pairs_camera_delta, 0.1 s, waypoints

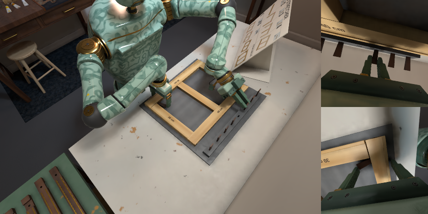R 2 -38 838, 8 56 83, -71 -55 44, 90. L 358 -15 742, 63 77 6, 71 -61 35, 16. Base. Camera 688, -7 -56 -82

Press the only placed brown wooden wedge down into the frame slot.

R: position x=-9 y=+6 z=-4 rotation rx=-0.6 ry=-0.6 rz=-0.5 | L: position x=-1 y=-2 z=-2 rotation rx=+0.4 ry=-0.4 rz=+0.1 grip=-16 | base forward=+0 left=+0 turn_left=+0.0
